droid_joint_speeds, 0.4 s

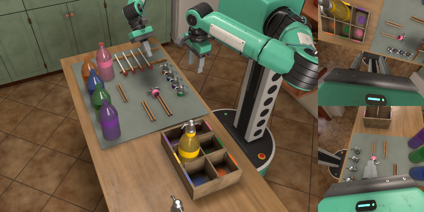R joints 84 50 -86 107 -65 60 -56, 544 -106 214, -9 64 -76, 97 24 9, 0. L joints 114 49 -95 118 -70 94 73, 479 200 340, 0 -1 -100, 7 -100 1, 50. Torso joints 701. Base. Camera 980 984 1055, -28 -64 -71, -91 42 -2

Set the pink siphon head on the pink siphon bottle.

[0.12, -0.32, -0.30, -0.02, -0.54, 0.02, 0.70, 0.53, 0.00, 0.00, 0.00, 0.00, 0.00, 0.00, 0.00, 0.55, 0.000, 0.000, 0.000, 0.000]
